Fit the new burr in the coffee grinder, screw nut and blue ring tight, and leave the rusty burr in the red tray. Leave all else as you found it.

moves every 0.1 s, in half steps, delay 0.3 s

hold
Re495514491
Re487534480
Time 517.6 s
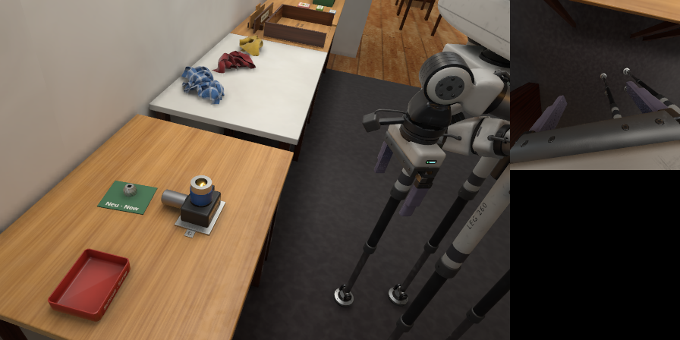C539 R583606373500600500486500599110e669569361

Re482546473
Re484538477
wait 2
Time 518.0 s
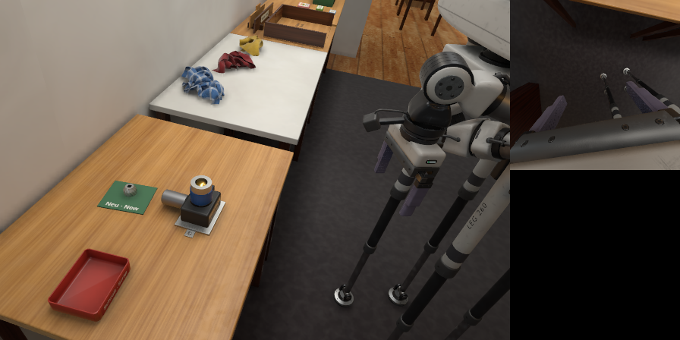C539 R583606373500600500486500599110e667575358

hold
B503501500
B514505500
B528510500
B541515500
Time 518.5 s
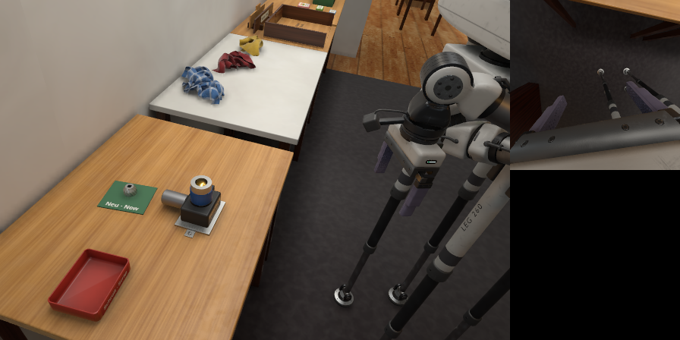C539 R583606373500600500486500599110e666577356

B550518500
B555519500
B554519500
B549517501
